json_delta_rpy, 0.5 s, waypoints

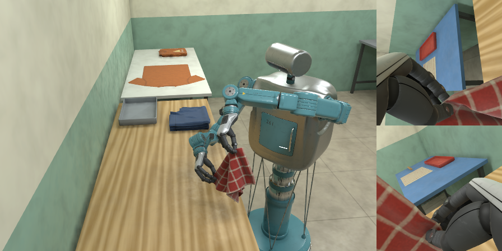R 585 -27 198, -5 90 -43, 100 6 0, 0, tips 16 38 123, 21 53 124, 4 54 124. L 578 60 375, -3 54 -84, -100 -6 0, 0, tips 16 -38 123, 20 -54 125, 4 -53 124. Base. Camera 1413 667 1018, -62 -63 -46, -71 71 -2

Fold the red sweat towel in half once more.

{"right": {"position": {"x": -3.0, "y": 33.1, "z": 3.4}, "rotation": {"roll": 8.8, "pitch": 0.5, "yaw": -6.2}, "thumb": {"thumb_x": 0.9, "thumb_y": 8.4, "thumb_z": -2.8}, "index": {"index_x": -0.2, "index_y": -6.4, "index_z": -2.5}, "middle": {"middle_x": 0.1, "middle_y": -1.2, "middle_z": -0.6}}, "left": {"position": {"x": 5.1, "y": 5.1, "z": 13.6}, "rotation": {"roll": 4.0, "pitch": 0.5, "yaw": -6.3}, "thumb": {"thumb_x": 0.3, "thumb_y": -10.4, "thumb_z": -3.6}, "index": {"index_x": -0.4, "index_y": 8.2, "index_z": -3.2}, "middle": {"middle_x": 0.2, "middle_y": 2.8, "middle_z": -1.2}}, "base": {"forward": 0.1, "left": 0.2, "turn_left": 0.0}}
